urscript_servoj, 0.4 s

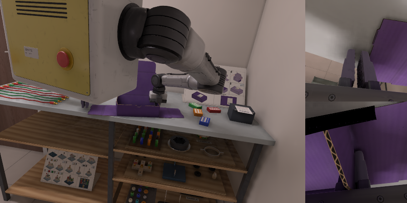R joints 67 20 -92 84 68 -77 35, 528 -51 19, 1 1 -100, 53 -85 0, 3. L joints 74 63 -116 130 56 -66 108, 317 283 28, 0 0 -100, 53 -85 0, 9. Torso joints 488. Base. Camera -369 -392 415, 87 36 -34, 41 -90 10
servoj([1.1617, 0.3417, -1.6067, 1.4579, 1.1925, -1.3504, 0.6061]) # right
rq_move(248) # right
servoj([1.2912, 1.1082, -2.0201, 2.2736, 0.9831, -1.1546, 1.8829]) # left
rq_move(231) # left
set_torso([0.488])
set_base([0.000, 0.000, 0.0000])

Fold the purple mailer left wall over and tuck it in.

servoj([1.1505, 0.3328, -1.6144, 1.4387, 1.1932, -1.3470, 0.5994]) # right
rq_move(246) # right
servoj([1.2702, 1.0965, -2.0222, 2.2539, 0.9673, -1.1416, 1.8873]) # left
rq_move(255) # left
set_base([0.000, 0.000, 0.0005])
